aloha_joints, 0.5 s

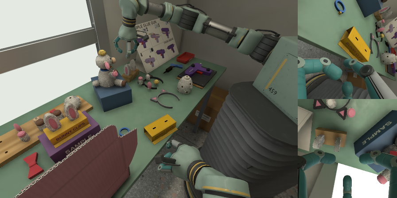R joints 103 41 -89 53 -135 119 115, 638 -422 184, 15 -8 -99, 80 60 7, 49, tips 0 -33 134, 28 16 133, -28 16 133. L joints 40 32 -28 111 -127 91 -54, 505 65 64, 21 -79 -57, 15 -55 82, 10, tips 0 0 147, 17 -10 109, -17 -10 108. Torso joints 257. Base. Camera 617 318 516, -11 -74 -66, -99 12 2
[0.692, 0.555, -0.484, 1.932, -2.210, 1.592, -0.935, 0.07, 0.000, 0.000, 0.147, 0.017, -0.010, 0.109, -0.017, -0.010, 0.108, 1.806, 0.709, -1.551, 0.924, -2.349, 2.075, 1.998, 0.35, 0.000, -0.033, 0.134, 0.028, 0.016, 0.133, -0.028, 0.016, 0.133, 0.257, 0.000, 0.000, 0.000]

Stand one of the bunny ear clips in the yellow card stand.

[0.691, 0.555, -0.484, 1.933, -2.209, 1.592, -0.935, 0.07, 0.000, -0.001, 0.147, 0.016, -0.010, 0.108, -0.017, -0.009, 0.109, 1.661, 0.733, -1.472, 0.836, -2.371, 1.885, 2.159, 0.35, 0.000, -0.032, 0.134, 0.028, 0.017, 0.133, -0.029, 0.016, 0.133, 0.257, 0.000, 0.000, 0.000]
